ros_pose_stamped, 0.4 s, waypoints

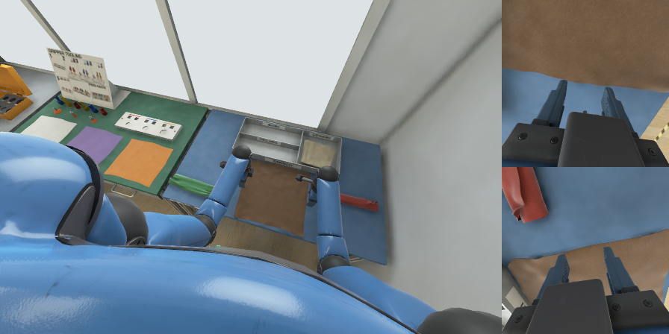R 490 -152 60, 0 0 -100, -100 0 0, 54. L 490 176 61, 0 0 -100, -100 -1 0, 54. Base. Camera 95 20 898, 49 15 -86, 29 -96 0
right_pose: {position: {x: 0.4902, y: -0.1523, z: 0.0599}, orientation: {x: -0.708, y: 0.706, z: 0.001, w: 0.001}}
right_gripper: {position: 0.0538}
left_pose: {position: {x: 0.4896, y: 0.1763, z: 0.0608}, orientation: {x: -0.709, y: 0.705, z: -0.001, w: 0.001}}
left_gripper: {position: 0.0536}
base: {forward: 0.0000, left: 0.0000, turn_left: 0.000}

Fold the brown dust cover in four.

right_pose: {position: {x: 0.4889, y: -0.1364, z: 0.0137}, orientation: {x: -0.708, y: 0.706, z: 0.000, w: 0.002}}
right_gripper: {position: 0.0508}
left_pose: {position: {x: 0.4885, y: 0.1686, z: 0.0148}, orientation: {x: -0.709, y: 0.705, z: -0.001, w: 0.001}}
